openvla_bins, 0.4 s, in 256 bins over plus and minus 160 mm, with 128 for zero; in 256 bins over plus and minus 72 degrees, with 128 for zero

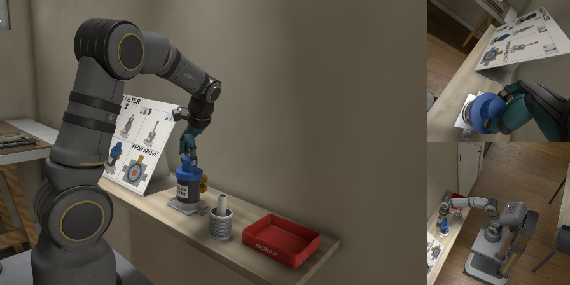R -67 55 877, 6 100 1, -43 1 90, 36, tips 13 15 105, 18 64 105, 4 63 105. Base. Camera 407, 7 -97 -25

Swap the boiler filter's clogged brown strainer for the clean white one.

128 128 127 134 41 106 67 128 128 128 128 128 128 128 128 128 128 128 128
